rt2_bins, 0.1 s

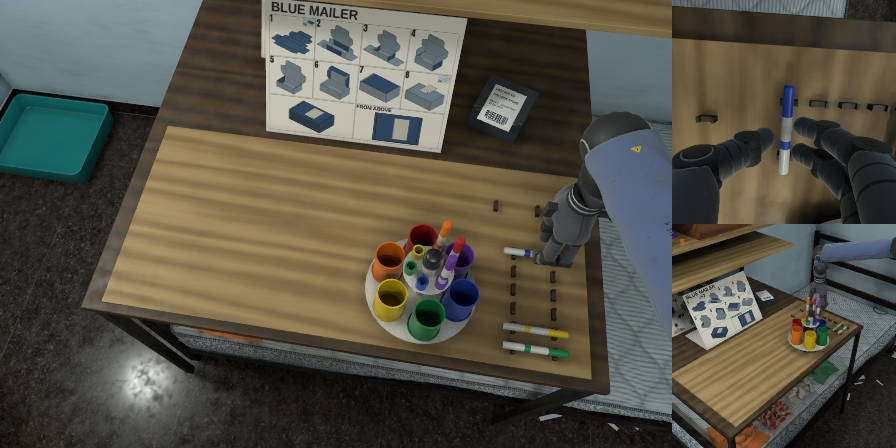R 1002 -399 850, 0 0 -100, -100 -10 0, 18, tips 0 -21 177, 15 19 178, -15 19 178. Base. Camera 491 -112 1797, 43 13 -90, 26 -97 -1

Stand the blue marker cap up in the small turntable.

0 127 127 124 128 128 128 225 128 128 128 128 128 128 128 128 128 128 128 128
